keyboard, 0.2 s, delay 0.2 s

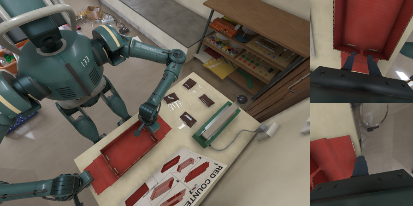R -299 767 -10, -1 100 0, -74 -1 -67, 0. L -10 717 248, 2 100 -1, -67 2 75, 37. Base. Camera 779, 2 87 49, 100 -3 0

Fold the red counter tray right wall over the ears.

R> d1 w1 L> z2
